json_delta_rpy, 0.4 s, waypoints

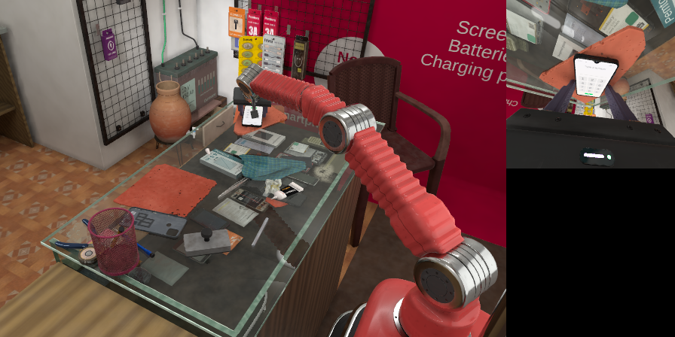R 780 -499 24, 28 -59 -76, 91 42 0, 73. Camera 124 761 772, 37 -73 -58, -88 -48 4

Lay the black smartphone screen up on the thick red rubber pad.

{"arm": {"position": {"x": -0.5, "y": -0.1, "z": -0.4}, "grip": 0.65}}
